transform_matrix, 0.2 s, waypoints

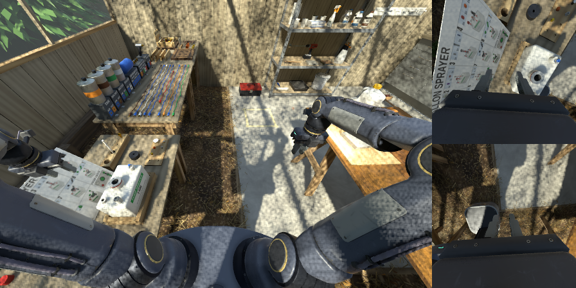R 438 -355 307, 0 1 -100, 0 -100 -1, 22. L 336 591 307, 20 7 -98, 32 -95 0, 53. Base. Head 0 49. Camera 50 1 798, 66 0 -75, 0 -100 0
right matrix: 1.000 -0.004 -0.001 0.438 -0.004 -1.000 0.006 -0.355 -0.001 -0.006 -1.000 0.307; gripper: 0.022
left matrix: 0.927 0.318 0.200 0.336 0.311 -0.948 0.066 0.591 0.211 0.001 -0.978 0.307; gripper: 0.053
base: 0.000 0.000 0.000
head: 0.000 0.851

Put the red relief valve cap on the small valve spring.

left matrix: 0.889 0.416 0.192 0.291 0.407 -0.909 0.086 0.626 0.210 0.001 -0.978 0.307
